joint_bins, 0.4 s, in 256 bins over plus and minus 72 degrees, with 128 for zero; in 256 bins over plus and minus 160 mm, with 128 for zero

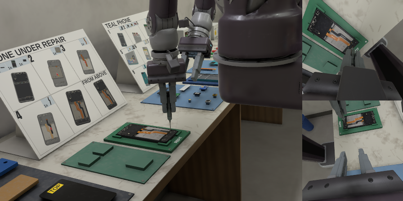R joints 31 39 33 94 48 50 15, 370 -227 118, 0 67 -75, 100 1 1, 32. L joints -40 33 36 92 -1 18 -20, 346 -47 88, 1 0 -100, -87 -49 -1, 12. Torso joints 802. Base. Camera -75 730 428, 49 -80 -34, -87 -49 -9

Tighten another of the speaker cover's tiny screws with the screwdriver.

128 128 128 128 128 128 128 87 129 128 128 128 129 128 35 1 128 128 128 128
